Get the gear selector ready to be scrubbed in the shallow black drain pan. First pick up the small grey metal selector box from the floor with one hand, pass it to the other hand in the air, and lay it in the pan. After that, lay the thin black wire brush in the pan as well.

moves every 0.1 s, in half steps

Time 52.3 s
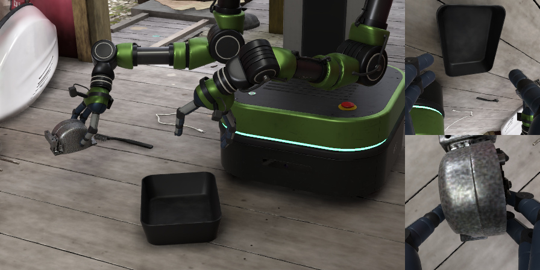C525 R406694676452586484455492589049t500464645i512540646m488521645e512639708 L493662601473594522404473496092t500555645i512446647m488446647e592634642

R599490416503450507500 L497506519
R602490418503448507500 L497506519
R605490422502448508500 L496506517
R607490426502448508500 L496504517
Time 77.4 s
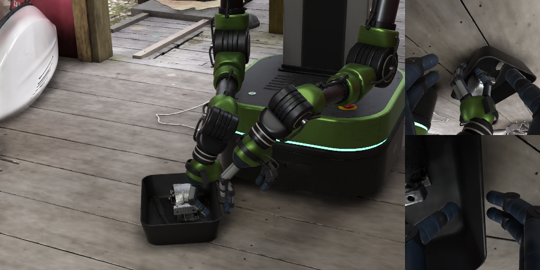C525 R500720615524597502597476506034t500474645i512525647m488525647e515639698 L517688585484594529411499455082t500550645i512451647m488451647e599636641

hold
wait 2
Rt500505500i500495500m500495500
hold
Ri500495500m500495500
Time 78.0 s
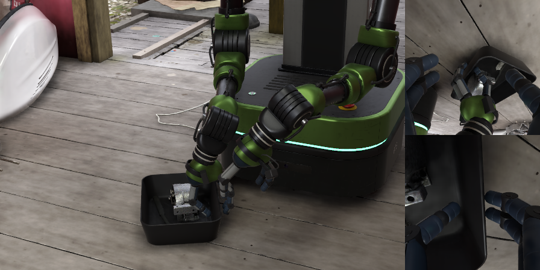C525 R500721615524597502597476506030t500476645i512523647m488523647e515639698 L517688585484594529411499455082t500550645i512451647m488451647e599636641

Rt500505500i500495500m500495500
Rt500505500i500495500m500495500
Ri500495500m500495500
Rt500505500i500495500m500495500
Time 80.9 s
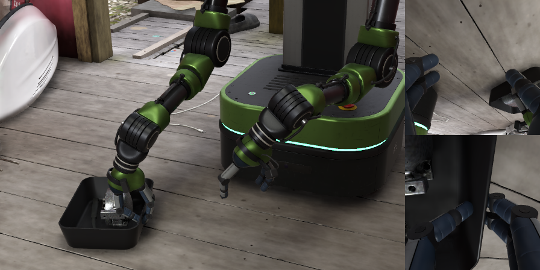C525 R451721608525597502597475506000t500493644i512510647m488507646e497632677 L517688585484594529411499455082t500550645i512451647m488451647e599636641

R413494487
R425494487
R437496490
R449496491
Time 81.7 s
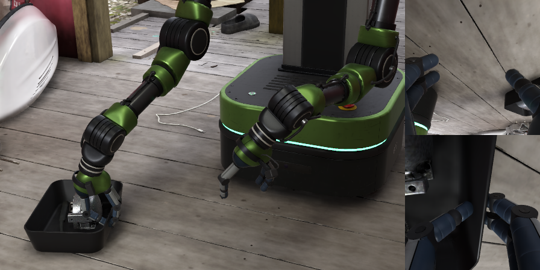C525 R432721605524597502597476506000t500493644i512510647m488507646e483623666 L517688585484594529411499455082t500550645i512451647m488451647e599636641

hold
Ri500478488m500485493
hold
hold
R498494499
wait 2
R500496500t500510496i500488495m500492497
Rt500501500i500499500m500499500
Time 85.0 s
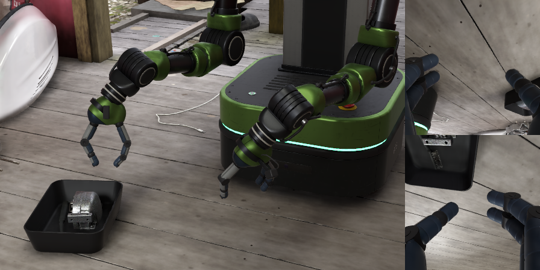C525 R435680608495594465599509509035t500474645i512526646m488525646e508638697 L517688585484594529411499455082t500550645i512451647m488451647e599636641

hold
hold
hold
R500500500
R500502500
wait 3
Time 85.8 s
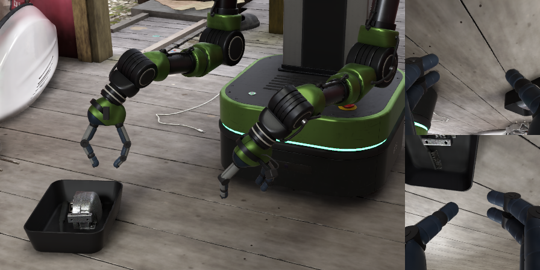C525 R435680608495594465599509509035t500474645i512526646m488525646e508638697 L517688585484594529411499455082t500550645i512451647m488451647e599636641

hold
hold
hold
hold
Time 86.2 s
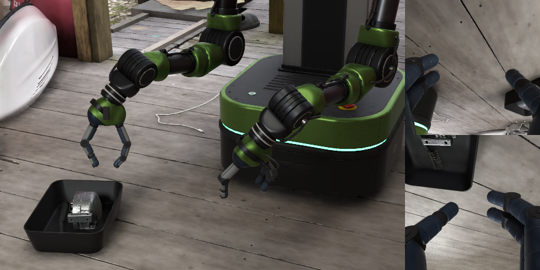C525 R435680608495594465599509509035t500474645i512526646m488525646e508638697 L517688585484594529411499455082t500550645i512451647m488451647e599636641

hold
hold
hold
hold
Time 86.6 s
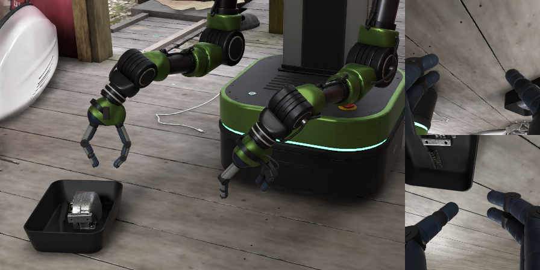C525 R435680608495594465599509509035t500474645i512526646m488525646e508638697 L517688585484594529411499455082t500550645i512451647m488451647e599636641

done
